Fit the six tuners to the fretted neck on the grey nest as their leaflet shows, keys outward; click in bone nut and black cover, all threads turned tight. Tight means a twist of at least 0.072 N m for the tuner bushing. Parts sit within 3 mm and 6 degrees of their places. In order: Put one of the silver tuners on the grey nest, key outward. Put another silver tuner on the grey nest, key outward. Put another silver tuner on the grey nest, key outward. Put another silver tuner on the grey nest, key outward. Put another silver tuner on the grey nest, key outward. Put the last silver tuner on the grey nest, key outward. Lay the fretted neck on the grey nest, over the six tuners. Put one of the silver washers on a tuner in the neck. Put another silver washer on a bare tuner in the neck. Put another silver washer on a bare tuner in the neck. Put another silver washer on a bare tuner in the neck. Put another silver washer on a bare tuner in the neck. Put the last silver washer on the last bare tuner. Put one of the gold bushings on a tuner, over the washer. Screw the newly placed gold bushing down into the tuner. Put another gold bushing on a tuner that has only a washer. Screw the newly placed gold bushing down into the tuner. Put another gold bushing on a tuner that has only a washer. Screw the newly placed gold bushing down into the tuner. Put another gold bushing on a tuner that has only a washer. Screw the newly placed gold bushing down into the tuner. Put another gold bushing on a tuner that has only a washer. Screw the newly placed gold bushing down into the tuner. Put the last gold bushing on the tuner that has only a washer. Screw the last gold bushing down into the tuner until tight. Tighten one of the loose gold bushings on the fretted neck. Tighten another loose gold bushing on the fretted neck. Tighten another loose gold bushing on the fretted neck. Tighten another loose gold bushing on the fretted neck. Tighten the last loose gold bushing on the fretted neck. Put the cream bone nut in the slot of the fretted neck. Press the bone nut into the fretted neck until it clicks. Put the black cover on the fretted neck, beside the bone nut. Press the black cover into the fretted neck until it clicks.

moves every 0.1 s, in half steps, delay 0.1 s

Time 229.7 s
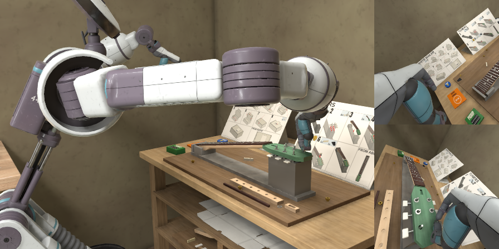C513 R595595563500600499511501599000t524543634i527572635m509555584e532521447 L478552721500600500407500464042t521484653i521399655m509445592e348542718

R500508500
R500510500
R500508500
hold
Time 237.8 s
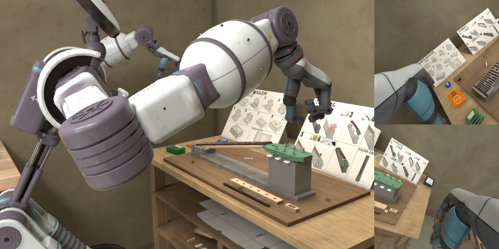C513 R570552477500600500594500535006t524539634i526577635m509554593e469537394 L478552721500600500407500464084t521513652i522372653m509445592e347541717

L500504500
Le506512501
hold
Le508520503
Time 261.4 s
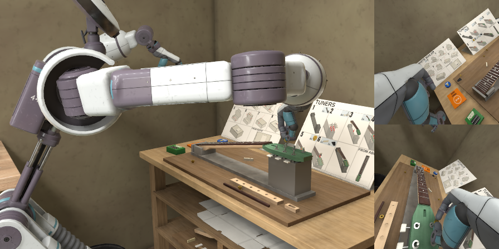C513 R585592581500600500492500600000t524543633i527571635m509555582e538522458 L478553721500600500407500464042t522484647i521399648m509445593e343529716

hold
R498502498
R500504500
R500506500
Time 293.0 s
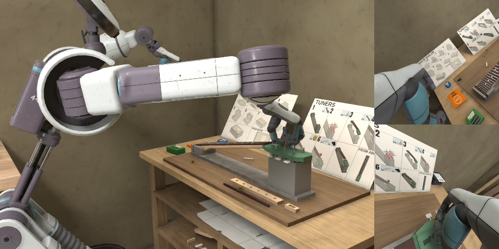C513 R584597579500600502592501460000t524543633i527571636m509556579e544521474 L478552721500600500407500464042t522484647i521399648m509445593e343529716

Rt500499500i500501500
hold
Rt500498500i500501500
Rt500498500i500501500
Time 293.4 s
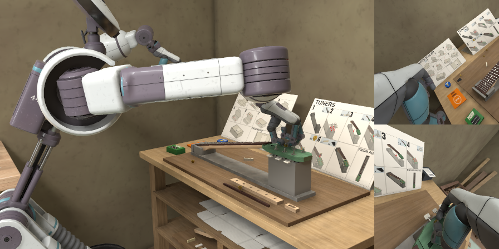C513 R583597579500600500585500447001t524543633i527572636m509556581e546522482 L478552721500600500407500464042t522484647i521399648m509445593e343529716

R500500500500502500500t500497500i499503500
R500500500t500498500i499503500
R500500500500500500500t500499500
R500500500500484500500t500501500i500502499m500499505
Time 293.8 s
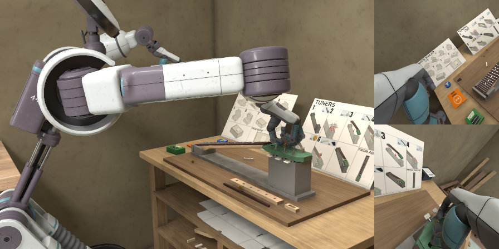C513 R583597579500600500585500447005t524540633i526575636m509556581e546522482 L478553721500600500407500464042t522484647i521399648m509445593e343529716

R502500500500444500500i500501499m500499508e487490449
R502500498500412502500m500499509
R502498496502400502500m500500506e469496401
R502498496504398502500i500499500m500500504
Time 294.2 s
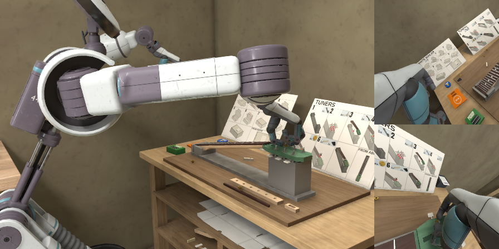C513 R584597580499600498599500489004t524541633i526576635m509554590e543521473 L478553721500600500407500464042t522484647i521399648m509445593e343530716

R504498498504402500500e464504408
R504498500504408500500e468494429
R504500500504418500500e476490452
R504504498504426502500
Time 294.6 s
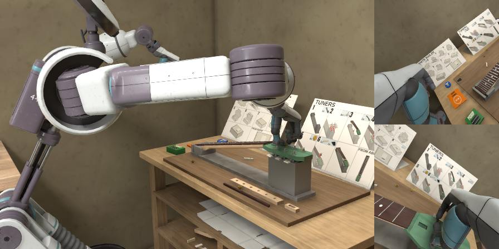C513 R584596580500600498583501555003t525542633i526576635m509554592e537519457 L477552721500600500407500464042t522484647i521399648m509445593e342529716

R504506498504432502500t498499501
R506502499504436502500e493504485
R504498500504440502500t500499500
R502496504504440500500t500503500i500497500e506532505
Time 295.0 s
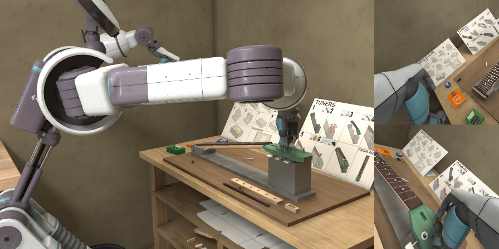C513 R585597580500600498548501588003t524541633i526575635m509554592e535520453 L478552720500600500407500464042t522484647i521399648m509445593e343529716

R500502504502438502500t501505500i501495500
R502500504502438502500
R502496504502458502500t500499500i500499500
R500502502502486502500t500502498i500498498m500500499
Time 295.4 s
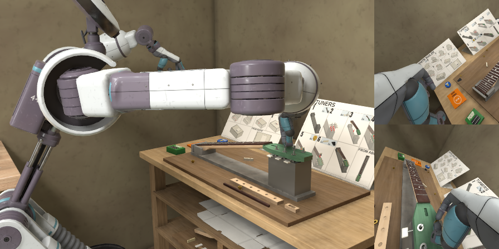C513 R585597580501600500506500600000t525543634i527572636m509554592e536527454 L478552721500600500407500464042t522484647i521399648m509445593e343530716

R500502500500518502500t500503498m500500497
R500500498500546500500i500497499m500499496
R500500498500560500500t500504499m500500496e489460485
R500500498500562498500i501497499m500500496
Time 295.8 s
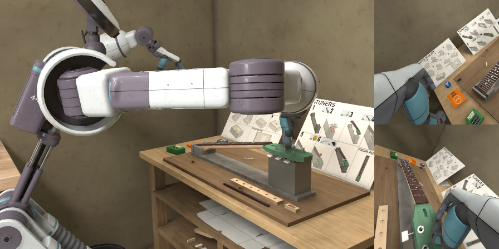C513 R585597580500600500525500597000t525543633i527572635m509554589e536526453 L478552721500600500407500464042t522484647i521399648m509445593e343529716

R498500498500560498500t500505498i501496498m500500497
R498502498500560498500i501495498m500500497
R498502498498564500500t501506498i501494497m500500497e503484510
R498502498498568500500
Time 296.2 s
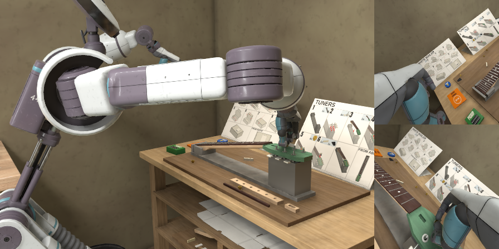C513 R585597580499600500565500576000t525544633i527572636m509554585e535520452 L478552721500600500407500464042t522484647i521399648m509445593e343529716

R498502500498574498500t500507497i501493496m500501497
R498502500498582498500e522494548
R496502500498590498500i501492496m500501497
R496502500498598496500e532494585
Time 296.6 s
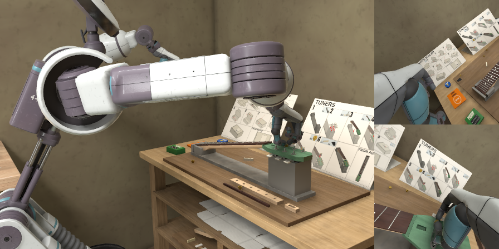C513 R584597579498600501595501530000t524544633i527572636m509555581e537518458 L478552721500600500407500464042t522484647i521399648m509445593e343529716

R496502500496602496500
R496502500496604498500e532498607
R496500502496584500500t501504498i501496498
R498500502494546499500t500501500i500499500
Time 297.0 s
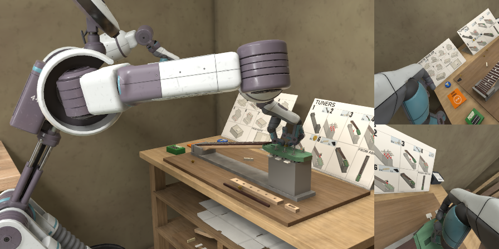C513 R583597579500600502591501458000t524544633i527572636m509555580e544518476 L478552721500600500407500464042t522484647i521399648m509445593e343530716

R498500500496516500500t500499500i500501500
hold
Rt500498500i500502500
R500502500498500502500t500497500i499503500m500499505
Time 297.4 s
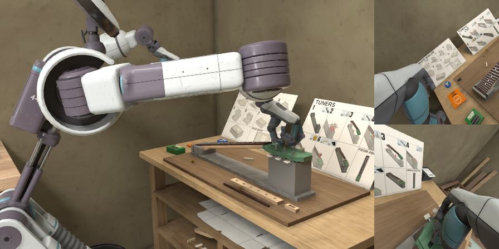C513 R583597579500600501585500447000t524544633i527573636m509555580e545519482 L478552721500600500407500464042t522484647i521399648m509445593e343529716

Rm500499509
Rm500499509
R500500500500480500500m500500507
R502500500500440500500i500500499e485488442
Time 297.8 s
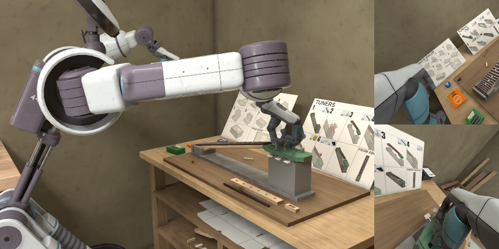C513 R583597580500600500586500448003t524541633i526576636m509554589e546519483 L478553721500600500407500464042t522484647i521399648m509445593e343529716

R502498496500410500500m500500503
R502496496502400500500e469500401
R502498498504400502500
R504500500504402502500e466506411
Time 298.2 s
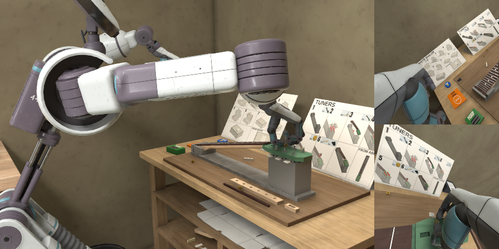C513 R584597579500600498600500509004t524541633i527575635m509554593e541517468 L478552721500600500407500464042t522484647i521399648m509445593e343529716

R504500500504410500500e470494431
R504500500504420500500e478490452
R504504498504428502500
R506506497504434502500t498500500
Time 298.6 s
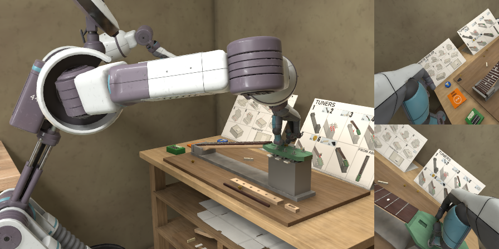C513 R584596580500600498575501566003t525541633i527575635m509554593e536516456 L477552721500600500407500464042t522484647i521399648m509445593e342529716

R506502499504438500500e495508486
R504498502504440500500
R502498504504438502500t500503500i500497500e504540498
R499498506502438502500t500505500i500496500e510572505
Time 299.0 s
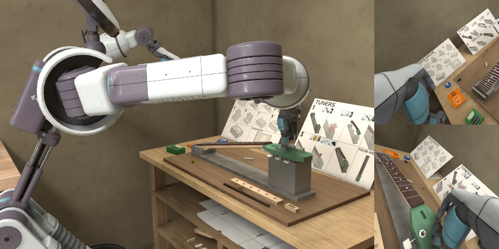C513 R585597580501600499538501592003t524541633i527575635m509554593e535518453 L478552721500600500407500464042t522484647i521399648m509445593e343529716

R500502504502438502500i500495500e511578511
R502502502502458502500t500499499i500495500
R502502500502486502500t500500499i500499500
R500500500500520502500t500503498i500498498m500500498
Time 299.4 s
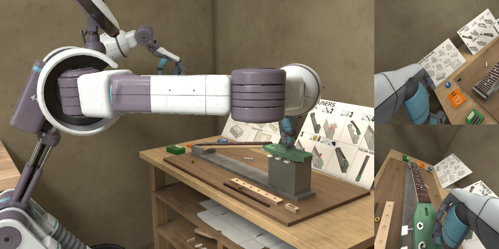C513 R585597581501600500503500600000t524543633i527571636m509554593e537530455 L478552721500600500407500464042t522484647i521399648m509445593e343529716

R500500498498548500500t501506498i501496497m500499496
R498500496500560500500t501507497i501495497
R498498498500562498500m500500496e490466483
R498500498500562498500t501507498i501493497m500500496e494458495
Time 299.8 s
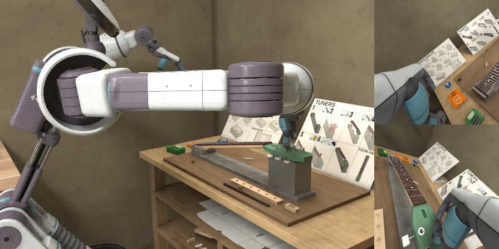C513 R585597580499600500537501593000t524544633i527572635m509553589e535527452 L478552721500600500407500464042t522484647i521399648m509445593e343529716

R498500498500562498500m500500496
R498500498500564498500m500500496
R498500500500566498500
R498500500498574498500t500506497m500500496e515490532
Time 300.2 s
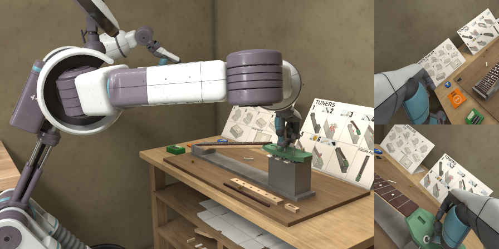C513 R585597579499600500574500567000t524544633i527572636m509553584e535522452 L478553721500600500407500464042t522484647i521399648m509445593e343529716

R496500500498584498500
R496502502498592498500e530490571
R496504502498598498500m500502498
R496500502496602498500e535496600
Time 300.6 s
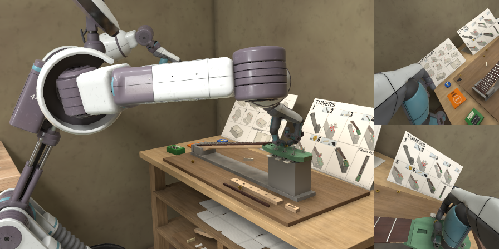C513 R584597579499600501599501510000t524544633i527572636m509553580e539521461 L478553721500600500407500464042t522484647i521399648m509445593e343529716

R496500502496604500500
R496500504496582500500t500503499i501496498e524502589
R496500502494542499500t500501500i500500501m500499501
Rt500499500i500501500
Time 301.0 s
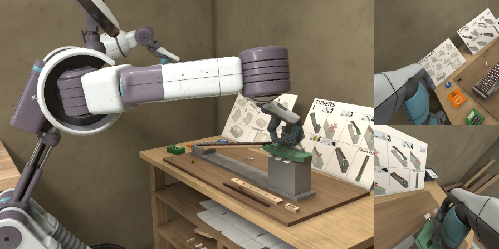C513 R583597579500600502586501449000t524544633i527572636m509555579e545521479 L478553721500600500407500464042t522484647i521399648m509445593e343529716

R498500500498502500500
Rt500498500i500501500
Rt500498500i499502500
Rt500497500i499503500
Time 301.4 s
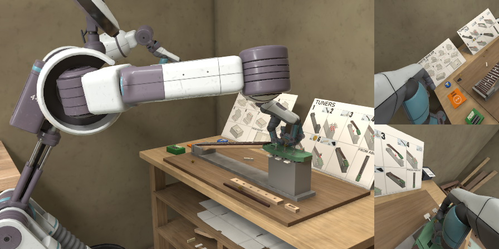C513 R583597579500600501585500447000t524543633i527573636m509554580e546521482 L478552721500600500407500464042t522484647i521399648m509445593e343529716

Rt500498500m500500501
R500500500498494500500i500502499m500499506
R502502500500458500500m500500507
R504502498500418502500m500500508e479496422
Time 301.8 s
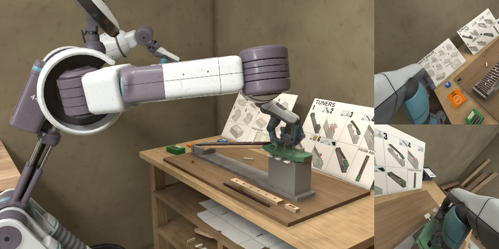C513 R583597580500600500588500452004t524541633i526576636m509553584e546521482 L478553721500600500407500464042t522484647i521399648m509445593e343529716

R504500496502400502500i500499500m500501507e469492399
R502496498504398500500i500499500
R502498498504402500500e466506411
R502502500504406500500
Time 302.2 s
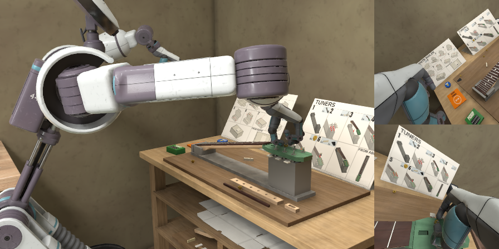C513 R584597579500600498598501520004t524540633i526576635m509554592e540520465 L478552720500600500407500464042t522484647i521399648m509445593e342528716

R504498502504416500500m499500501e473492445 Le504504500
R506500499504424502500t499501500
R506504497504430502500t497501500
R506504499506434503500e492506481
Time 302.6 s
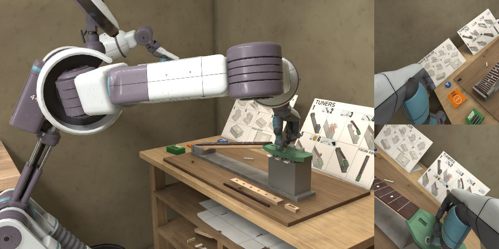C513 R584597580500600498569502572004t524541633i526575635m508554593e536519454 L477553721500600500407500464042t522484647i521399648m509445593e342529716

R504500500504438502500
R502498504504440500500t500502500i500498500
R499500506502438502500t501505500i501495500e507542507
R502498504502438502500
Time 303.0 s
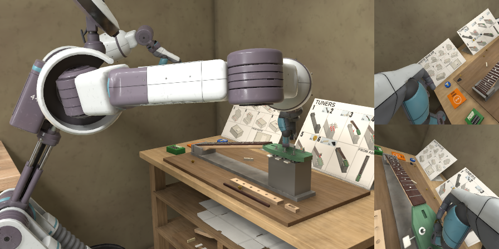C513 R585597580501600499530500595002t524542633i527574635m508554593e535521452 L478553721500600500407500464042t522484647i521399648m509445593e343529716

R502500504502452502500t500499500i500495500
R502502502502476502500t500501499i500499499
R500502500500508502500t500504498i501497498m500500498
R500500498500540502500t500507497i501495497m501499496
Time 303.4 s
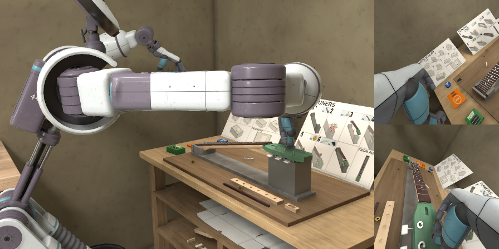C513 R585597580500600500504500600000t524543633i527571635m508554593e537528455 L478553721500600500407500464042t522484647i521399648m509445593e342529716

R500500498500558500500i501494497e490464483
R500500498500562498500t501508497i501493497m500500496
R498500498500560498500m500500496
R498500498500560498500m500500496
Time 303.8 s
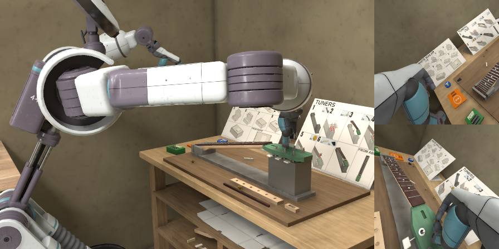C513 R585597580500600500543500590000t524544633i527572636m509554588e535522452 L478552721500600500407500464042t522484647i521399648m509445593e343529716

R498502498500564500500m500500496e501478508
R498502498498566500500
R498500500498570498500i501493496m500500496
R498500500498580498500
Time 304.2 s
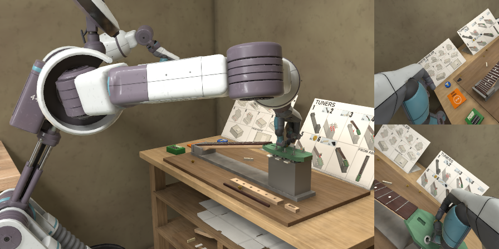C513 R584597579499600500579501561000t525544634i527572636m509554583e535518453 L478552721500600500407500464042t522484647i521399648m509445593e343529716

R496500500498590498500e526492563
R496502500498596498500t500506497m500501498
R496500502496600496500e534492593
R496500502496602498500e533494605
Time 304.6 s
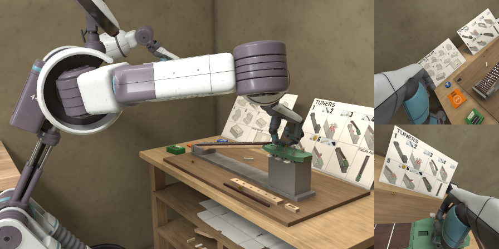C513 R584597579499600502600501499000t525544633i527572636m509555579e540518464 L478552721500600500407500464042t522484647i521399648m509445593e343529716

R496500502496594498500t500504498i501495497 Le500502500
R496500502496560500500t500501499i500498499
R498500502494524499500t501500500i500501500
R498500500t501499500
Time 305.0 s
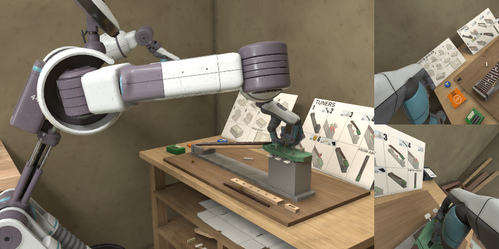C513 R583597579500600501585501448000t524544633i527572636m509555579e545519481 L478553721500600500407500464042t522484647i521399648m509445593e343529716

Rt501498500i500501500
Rt500497500i500503500m500499503
Rm500499504
R502494502m500499506
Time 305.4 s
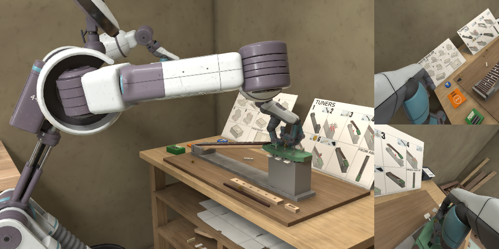C513 R583597579500600500585500447002t525542633i527574636m509554581e546519483 L478552721500600500407500464042t522484647i521399648m509445593e343529716

R502472502500496500500t499496500i499504500m500500507e497480494
R501456510500490500500t499495500i499505500m500500507e496468496
R501470534500480500500m500501506 Le500498500
R503496560500472500500
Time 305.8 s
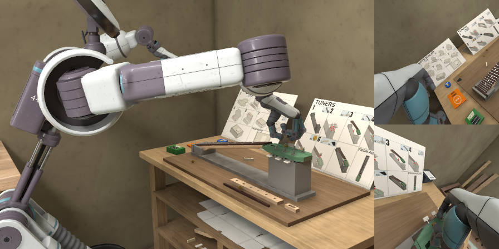C513 R583591581500600500587500451009t524538633i526579636m509554589e545515483 L478553721500600500407500464042t522484647i521399648m509445593e343530716

R506520585498466498500m500500502
R505540597498464498500
R506542605500462496500i500500499m500500501
R506540605502460496500e508522565
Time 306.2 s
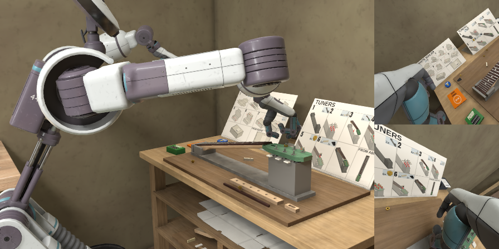C513 R585596599501600498597498475011t524536633i526580636m509554592e547516493 L478553721500600500407500464042t522484647i521399648m509445593e343529716

R505542603502460496500e506522563
R505538603502460496500e504522561 Le498502502
R505540603502460496500e501526556
R507540603504460496500e499526556
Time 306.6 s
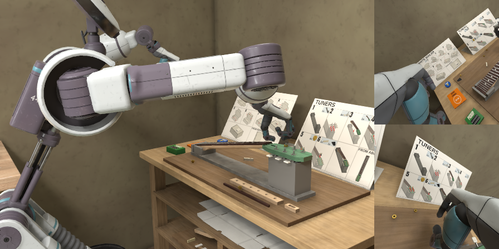C513 R586604621504600498600496504011t524536633i526580635m509554593e548521508 L478552721500600500407500464042t522484647i521399648m509445593e343530716

R507548601504460496500e499534558
R508552593504460496500e499542556
R508564571504464496500e499548538
R506576543504470496500e498548518
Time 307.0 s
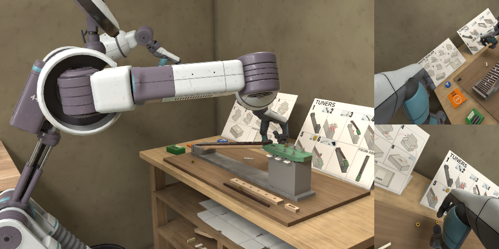C513 R588614642506600500595495532011t524536633i526580635m509554593e548527521 L478553721500600500407500464042t522484647i521399648m509445593e343529716

R504570518504478498500e500542504
R504550504504488498500e500532496
R502528498
R500510498502498500500
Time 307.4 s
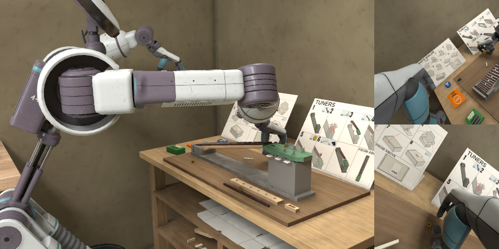C513 R589627646507600503589493544011t524536633i526580635m509554593e548536524 L478552721500600500407500464042t522484647i521399648m509445593e343530716

hold
hold
R497510508500498500500
R495520516500496500500
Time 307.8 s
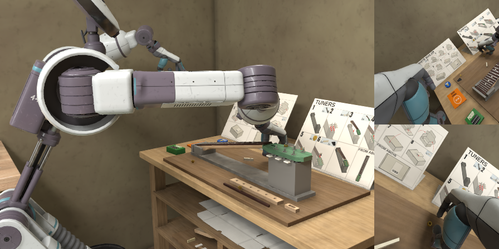C513 R589627646506600503589493545011t524536633i526580635m509554593e548537524 L478552721500600500407500464042t522484647i521399648m509445593e343530716

R495524514
R497520508
R498518504
R500516502
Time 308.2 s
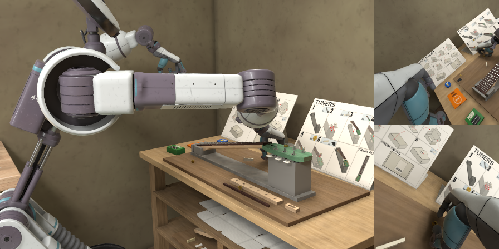C513 R588632648506600503588493547011t524536633i526580635m509554593e547540526 L478553721500600500407500464042t522484647i521399648m509445593e343530716

hold
hold
Rt500501500i500499500
Rt501505500i501495500
hold
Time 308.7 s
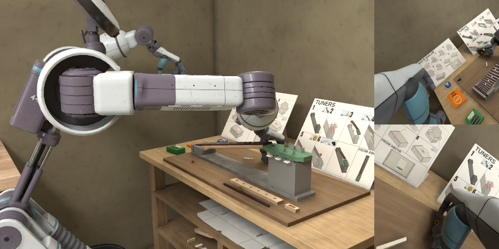C513 R588633648506600503588493547010t524536633i526580635m509554593e547541526 L478552721500600500407500464042t522484647i521399648m509445593e343530716

Ri500495500
Rt500502500i500496500
Rt499502500i500496501
Rt500503500i501495500
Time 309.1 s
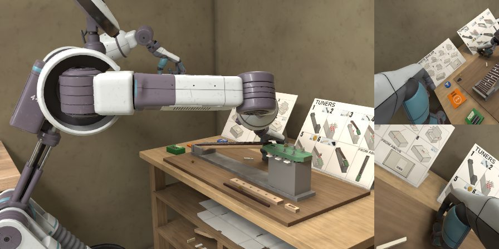C513 R588633648506600503588493547002t525541633i527574635m509554593e547541526 L478552721500600500407500464042t522484647i521399648m509445593e343530716

Rt500504500i501495500
Rt500504500i501495500
Rt500501499i500498499
Rt500503497i500497497m500500497
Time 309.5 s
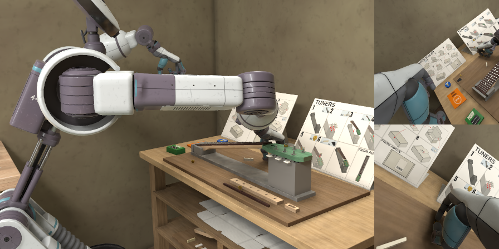C513 R588633648506600503588493547000t524543634i527570637m509554593e547541526 L478552721500600500407500464042t522484647i521399648m509445593e343530716

Rm500499496
R500502500t501505498i501495498m500500496
Rm500500496
hold
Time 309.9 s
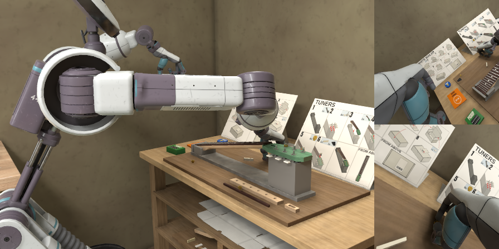C513 R588634648506600503588493547000t524543633i527570636m509554589e547541526 L478552721500600500407500464042t522484647i521399648m509445593e343530716

Rm500500496
hold
R500498500m500500496
R500476500e500478496
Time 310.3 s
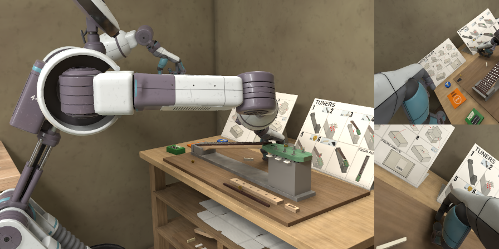C513 R588633648506600503588493547000t524543634i527570636m509554584e547541526 L478552721500600500407500464042t522484647i521399648m509445593e343530716

R500448500m500501498e503462492
R502418500500496500500e503448484
R498408496500490500500e504446476
R498400482500484500500e504438454
